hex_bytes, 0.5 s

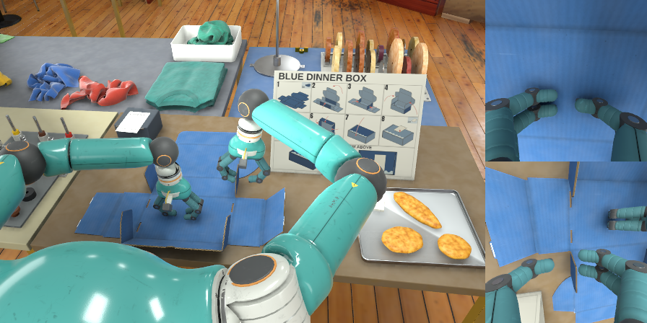R -36 707 742, -16 99 -1, -98 -16 10, 32, tips 0 -25 129, 12 24 131, -12 24 131. L -209 807 711, 3 100 1, -99 3 12, 22, tips 0 20 126, 12 -19 128, -12 -19 128. Base. Camera 805, -3 65 76, 100 5 0

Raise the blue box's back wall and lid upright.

4EC8F38DE9D283F80DC03800800800800800800800800800800800800800800800C92800800800800800800800800800800800800
